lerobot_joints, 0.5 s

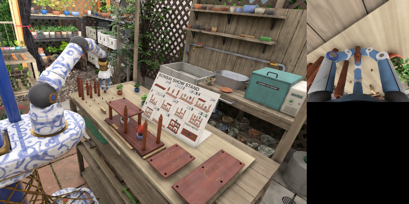R joints -35 53 6 66 -7 61 102, 528 367 55, 1 -1 -100, 50 -86 1, 14, tips 0 -16 146, 13 8 146, -12 7 145. Torso joints 580. Base. Camera -54 -847 640, 60 66 -46, 77 -64 8
{"j1.pos": -35.1, "j2.pos": 53.5, "j3.pos": 6.4, "j4.pos": 65.7, "j5.pos": -6.8, "j6.pos": 60.7, "j7.pos": 101.9, "grip.pos": 10, "thumb_x.pos": 0.0, "thumb_y.pos": -15.7, "thumb_z.pos": 145.9, "index_x.pos": 13.2, "index_y.pos": 7.7, "index_z.pos": 145.7, "middle_x.pos": -12.5, "middle_y.pos": 7.1, "middle_z.pos": 145.4, "t1.pos": 579.9, "forward.pos": 0.0, "left.pos": 0.0, "turn_left.pos": 0.0}

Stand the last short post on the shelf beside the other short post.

{"j1.pos": -34.7, "j2.pos": 51.2, "j3.pos": 6.4, "j4.pos": 66.3, "j5.pos": -6.6, "j6.pos": 62.4, "j7.pos": 101.5, "grip.pos": 0, "thumb_x.pos": 0.0, "thumb_y.pos": -1.4, "thumb_z.pos": 138.7, "index_x.pos": -4.0, "index_y.pos": -1.8, "index_z.pos": 135.1, "middle_x.pos": 4.8, "middle_y.pos": -2.2, "middle_z.pos": 135.1, "t1.pos": 579.9, "forward.pos": 0.0, "left.pos": -0.1, "turn_left.pos": 0.0}
